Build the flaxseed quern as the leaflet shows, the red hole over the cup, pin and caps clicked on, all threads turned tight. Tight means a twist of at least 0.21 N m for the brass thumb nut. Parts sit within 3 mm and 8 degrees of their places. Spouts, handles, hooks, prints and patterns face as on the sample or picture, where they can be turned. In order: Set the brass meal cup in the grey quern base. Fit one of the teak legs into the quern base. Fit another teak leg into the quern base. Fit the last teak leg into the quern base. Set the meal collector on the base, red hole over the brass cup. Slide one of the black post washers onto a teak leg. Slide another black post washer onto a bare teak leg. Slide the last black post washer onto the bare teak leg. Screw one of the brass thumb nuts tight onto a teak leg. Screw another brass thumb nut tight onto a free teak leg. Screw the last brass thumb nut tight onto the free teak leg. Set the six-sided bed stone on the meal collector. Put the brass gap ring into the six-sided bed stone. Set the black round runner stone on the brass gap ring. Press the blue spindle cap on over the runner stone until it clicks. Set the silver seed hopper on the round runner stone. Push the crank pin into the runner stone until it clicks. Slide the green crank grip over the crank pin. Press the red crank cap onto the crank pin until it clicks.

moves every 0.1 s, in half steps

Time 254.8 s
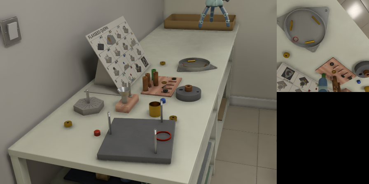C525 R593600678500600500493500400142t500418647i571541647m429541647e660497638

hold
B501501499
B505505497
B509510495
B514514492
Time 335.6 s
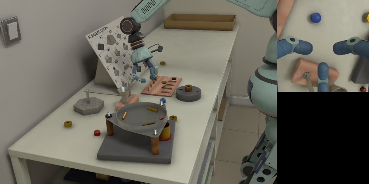C525 R508638580532590470468481407034t500475632i521513633m479513632e558530583

R541534599491488492500
R540536596492488493500
R539542595492490493500
R532546587491490495500
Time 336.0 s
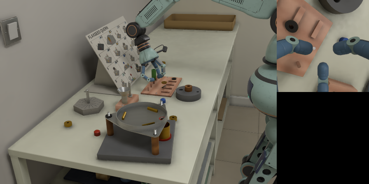C525 R517646602539586467474475407034t500475632i521513633m479513632e558539596

R522548567493492496500
R511540543
R505522519
R502506505501500498500
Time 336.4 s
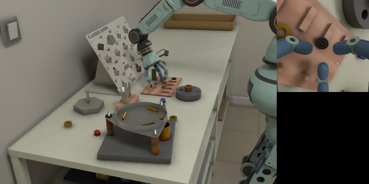C525 R521654612542584465477472407034t500475632i521513633m479513632e558549603

hold
hold
R508518491501498503500
R516536484
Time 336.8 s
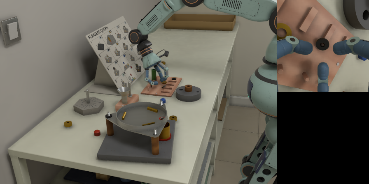C525 R521656611542584466478473406034t500475632i521513633m479513632e558550603

R514532487502500501500
R508518493
hold
Rt500500501
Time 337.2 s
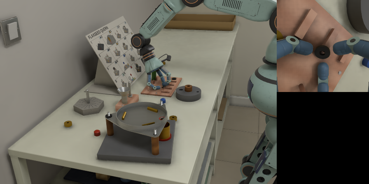C525 R523660610541585467478474406034t500475632i521513633m479513632e557549602

Rt500505501i496497500m508495501
hold
Ri496497500m504497500
Rt500504500i496497500m503497499
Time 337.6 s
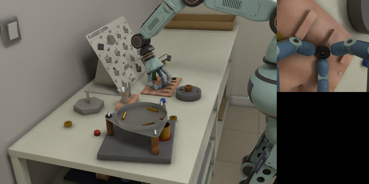C525 R524660610541585467478474406023t500479633i518510633m485509633e557549602

Ri496498500
Rt500504500i496498500m502499500
Rt500499500i499500500m501500500
Rt500501499i497498498m503499498
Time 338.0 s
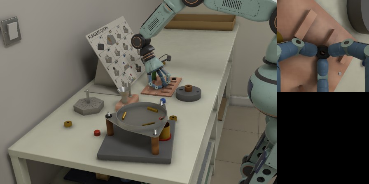C525 R524660610541585467478474406018t500482633i515509633m486508633e557550602

Rt500502498i496497497m505497497
hold
Rt500503499
hold
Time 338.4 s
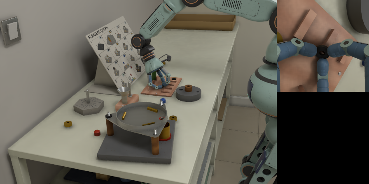C525 R524660609541585467478474406017t500481632i514508632m487507632e557550602

hold
hold
hold
hold
R499496502
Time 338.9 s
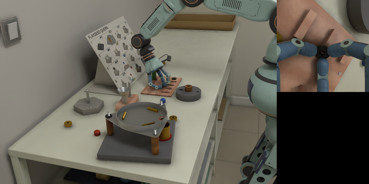C525 R524660610541585466478474406017t500482632i514508632m487507632e557550602

R495486504
R494478506t500503498i497498499m503498499
R496476503i499499500m502499499
R500484500
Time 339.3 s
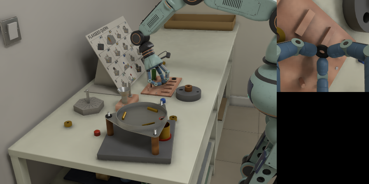C525 R523656610541585466478473406017t500482633i513508632m487507632e558548602

Ri499498500
R500498500m502498498
hold
hold
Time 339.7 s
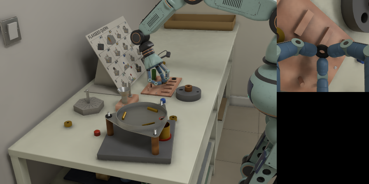C525 R523655610541585466478473406017t500482633i514508633m487507632e558547602

R496480461505502503500
R492462420511506504500
R490454398515508506500
R490460398517508507500
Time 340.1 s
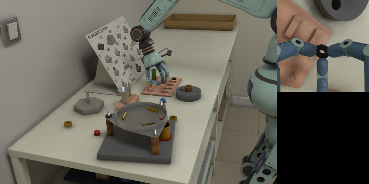C525 R521648594537589472475481405017t500482633i514508633m487507632e559535593

R489462400517508507500
R489466400517510507500i500497499m502499499
R489468400516510509500
R489470400516510509500
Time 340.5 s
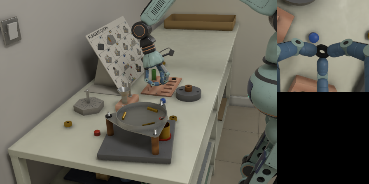C525 R519641575530593481470491405017t500482633i514508632m487507632e561521577

R489470400514510508500
R488472399514510508500
R486474398516510509500
R488476399515510511500
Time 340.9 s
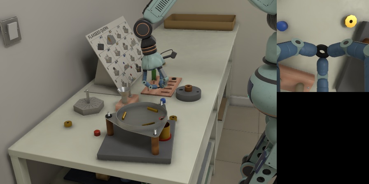C525 R515634550522597492462501408017t500482633i514508632m487507632e565514562

R488476399513510510500
R487478396513510510500
R485480395513510510500
R487482396513510510500
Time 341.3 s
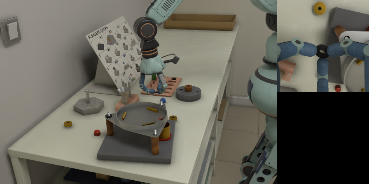C525 R512630527514599501455507411017t500482633i514508632m487507632e568512548

R489486397513512510500
R489486397512512511500
R487490396512510511500
R487492396514510512500
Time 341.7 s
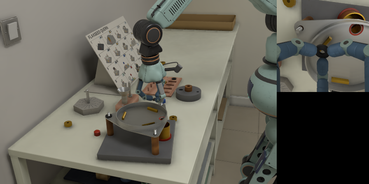C525 R510627508507599509448512416017t500482633i514508632m487507632e570515534

R486496394514510512500
R486500394512510511500
R488508395512510511500t500504497i499498499m502498499
R489514400509508512500
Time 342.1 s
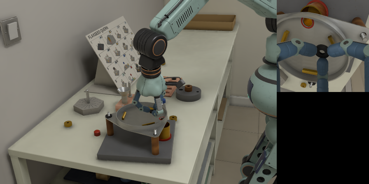C525 R507628482499598520440516422017t500482633i514508632m487507632e570525519

R491520417509506509500m501498499
R495520444m502498499
R497514473501502503500m502499499
hold
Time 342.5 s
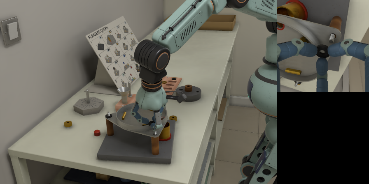C525 R506631472496597524437516424017t500482632i515508633m487506633e570536510

R500500500t500503498
hold
R502500497499498502500
R513504489494498506500
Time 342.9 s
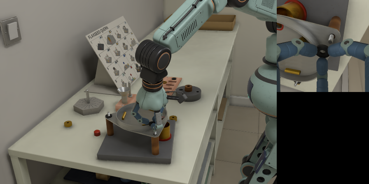C525 R506631471495597523437514423017t500482632i515508633m487506633e570536510

R522508480490498510500
R515510485
R500510496
R492512502
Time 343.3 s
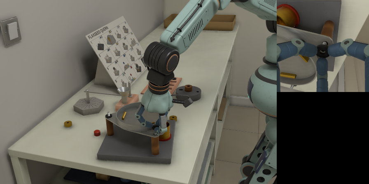C525 R508633469491598519437509423017t500482632i515508633m487506633e572532509

R494512503
R497516501
R500520500
R500520500
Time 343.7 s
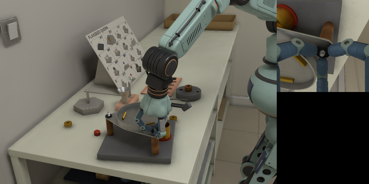C525 R508637469491598519437509423017t500482632i515508632m487506633e571534509

R500514500
hold
R500502500
hold
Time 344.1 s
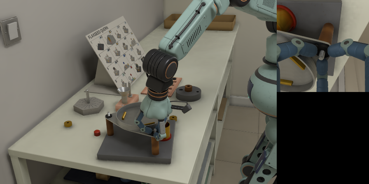C525 R508638469491598519437509423017t500482632i515508632m487506633e571535509

hold
Rt500502499
Rt500501500i500499500m501500500
Rt500499500i501501500m499501500
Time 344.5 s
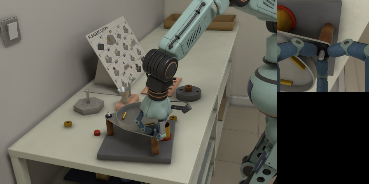C525 R508638469491598518437509423017t500482633i515508632m487506633e571535509

Rt500497500i503502500m497502500
Rt500494500i505503500m495503500
R500500500t500495500i507504501m493505500
Ri507504501
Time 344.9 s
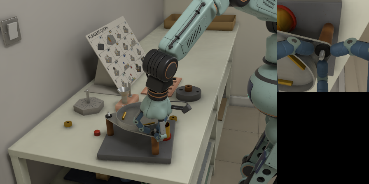C525 R508638469491598519437509423026t500477633i518510631m483509633e571535509

Ri506504502
Ri502501501
Ri499499500
hold
Ri498499500
R500496500
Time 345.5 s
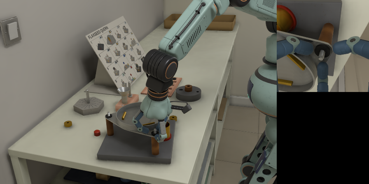C525 R508638469491598519437509423032t500476632i521512633m479512633e571535509

R500474500
R502450505t500499500i501500500m499501500
R506436531
R511434561498500499500
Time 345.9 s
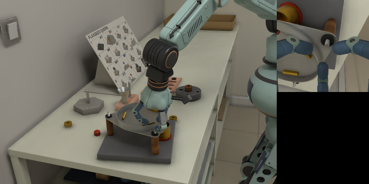C525 R508629472491598518437509423033t500475632i521512633m479512633e573528512

R516440582
R517454592497500498500
R518470599497498498500
R520484603
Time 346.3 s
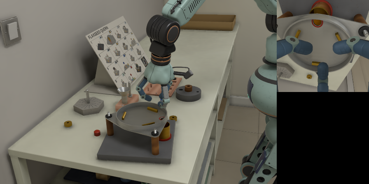C525 R512619491491598515438507422034t500475632i522512633m478513633e577511525

R522496604499500497500
R522502604497500496500
R521508606497498498500
R520514603497498498500
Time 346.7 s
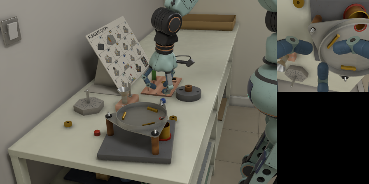C525 R516619514492599513439505421034t500475632i522512633m478513633e581502538

R519520600
R520524599498500499500
R519526600497500498500
R519528600
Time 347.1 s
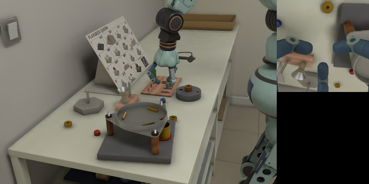C525 R520623533493599511439504421034t500475632i522512633m478513633e582498549

R519530600499498497500
R519530600498498499500
R520532599497498498500
R519532598
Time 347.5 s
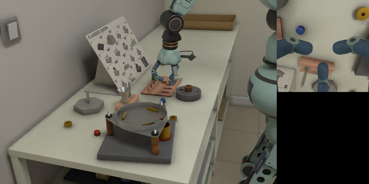C525 R525631558494600507441503420034t500475632i522512633m478513633e580498560

R518534599498500499500
R519534598497500498500
R518534599
R518534599498498499500
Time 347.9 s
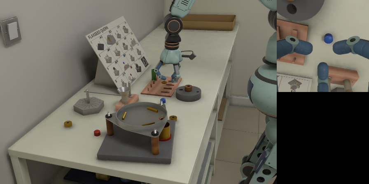C525 R529638580496600505441501419034t500475632i522512633m478513633e577501572

R519534600498498499500
R517532601498498499500
R517532601497498498500
R518532599
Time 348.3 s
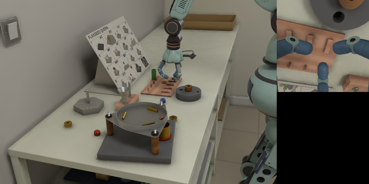C525 R532645599496600502442500418034t500475632i522512633m478513633e575507586

R515528600498500499500
R515526600497498498500
R516526603
R515524600498500499500
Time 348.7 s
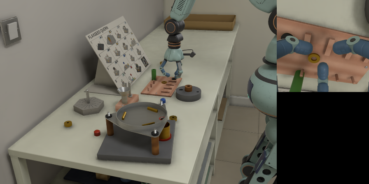C525 R536651621498600499443498418034t500475632i522512633m478513633e576514601

R512516580498500499500
R510510560
R505504532
R501502510
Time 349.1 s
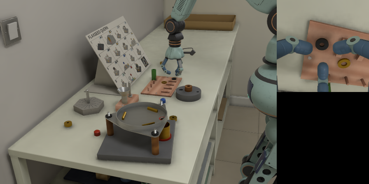C525 R538655638498600497443497418034t500475632i522512633m478513633e577519609

hold
hold
hold
R498522499
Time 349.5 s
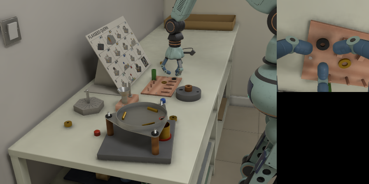C525 R538655638498600498443497418034t500475632i522512633m478513633e577519609

R497542498
R497538498
R498520499
hold
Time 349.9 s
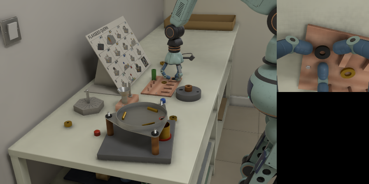C525 R538661638498600498443497418034t500475632i522512633m478513633e574524610

hold
Rt500506500i494498500m504497500
Rt500510501i491496500
Rt500504501i495498500m504497500
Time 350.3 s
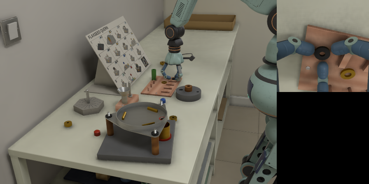C525 R538662637498600498443497418026t500480632i518510633m481511633e574524610

Rt500503500i495498500m505498500
Rt500502500m505498500
Rm504498500
Rt500499500i499499499m501499499
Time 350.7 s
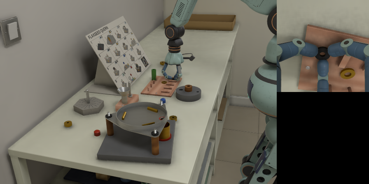C525 R538662637498600498443497418019t500483633i515508633m485509633e574524610

Rt500500498i496498497m503498497
Rt500501498i495497496m504497496
Rt500503498i495497497m505497497
Rt500503499i496498499
hold
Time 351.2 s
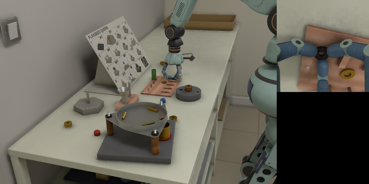C525 R538662637498600498443497418018t500482632i514508632m485508632e574524610

Rm504498498
Ri496497498
R500500500
R500490500
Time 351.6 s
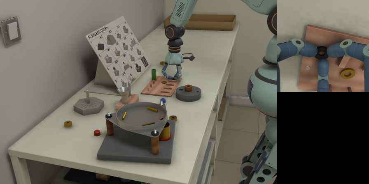C525 R538661637498600498443497418018t500482632i513508632m485509632e574524610

R500478500
R500474500
R500480500
R499488502
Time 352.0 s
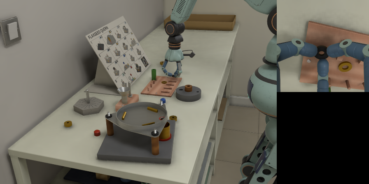C525 R538657637498600498443497418018t500482632i513508632m485509632e576520609

Ri497497497m503497498
R500500500
hold
R498496492
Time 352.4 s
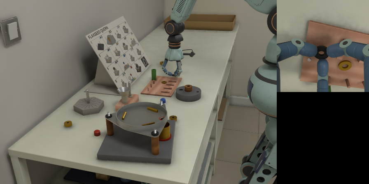C525 R538656637498600498443497418018t500482632i513507632m485508632e576520609

R490480460
R482464426
R479460406
R480460401500502500500
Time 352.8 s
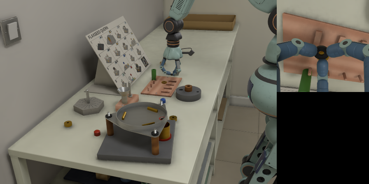C525 R535650624498600498443498418018t500482632i513507632m485508632e576513600

R480464404
R479464403499502497500
R480468401
R480468401498502499500
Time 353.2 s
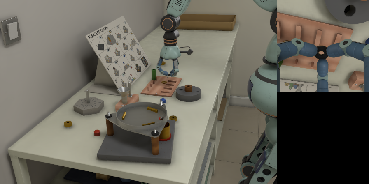C525 R531643605499600499442499419018t500482632i513507632m485508632e576506586

R482470401
R481472400t500504497i497497498
R481474400500502500500
R480476397
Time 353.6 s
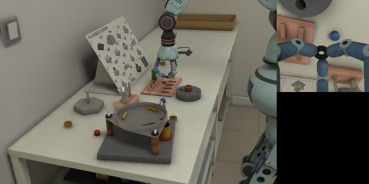C525 R526636580499600499440499420018t500482632i514507632m485508632e577502573

R479478399498502499500
R481480400
R480480397
R480482397498502499500i497498498m503496498
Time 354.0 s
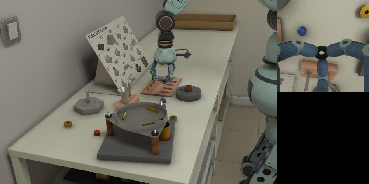C525 R522632560499600499440499420018t500482632i514507632m485508632e577501562

R479488399
R477492398500502500500
R477496398
R478500400
